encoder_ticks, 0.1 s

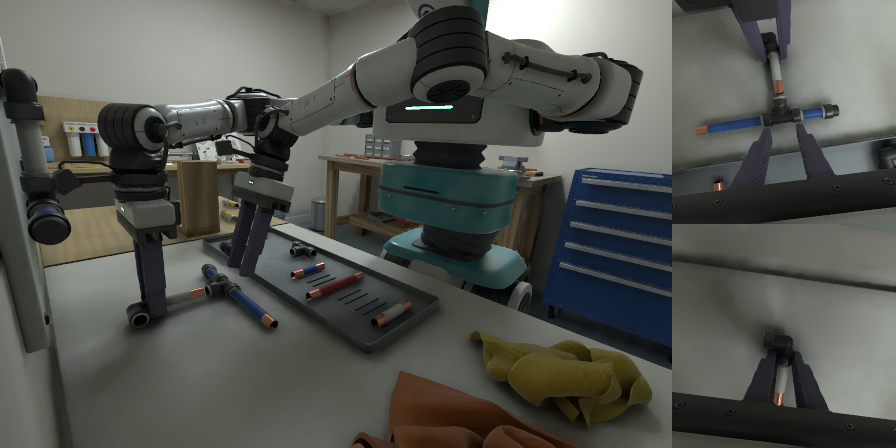R joints 82 16 -92 50 -93 82 -145, 609 -157 19, 0 0 -100, -1 -100 0, 25. L joints 95 -18 -110 70 83 -71 91, 464 -157 44, 31 -1 -95, -1 -100 1, 38. Torso joints 336. Base. Camera 715 339 282, -68 -68 -27, -72 69 5
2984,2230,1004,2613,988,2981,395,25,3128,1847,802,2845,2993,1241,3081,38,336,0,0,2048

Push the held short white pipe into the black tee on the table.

2985,2228,1003,2612,986,2983,403,0,3091,1849,804,2834,2958,1240,3080,38,336,0,0,2048
